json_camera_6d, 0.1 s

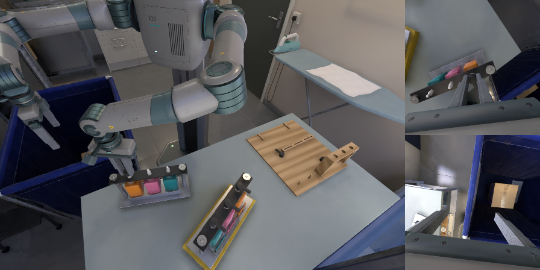R -604 -2 748, -1 67 74, -46 -66 59, 128. L -280 135 675, -1 67 74, -100 -6 4, 22. Base. Camera 789, 1 -67 -74
{"right": {"position": [-0.604, -0.002, 0.748], "rotation": [-0.886, 0.335, -0.319, -0.463, -0.661, 0.591], "gripper": 0.128}, "left": {"position": [-0.280, 0.135, 0.675], "rotation": [-0.073, 0.737, -0.672, -0.997, -0.064, 0.038], "gripper": 0.022}, "base": [0.000, 0.000, 0.000]}

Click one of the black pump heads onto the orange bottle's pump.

{"right": {"position": [-0.604, -0.002, 0.748], "rotation": [-0.886, 0.335, -0.319, -0.463, -0.662, 0.590], "gripper": 0.128}, "left": {"position": [-0.281, 0.138, 0.677], "rotation": [-0.099, 0.735, -0.671, -0.995, -0.083, 0.056], "gripper": 0.012}, "base": [0.000, 0.000, 0.000]}
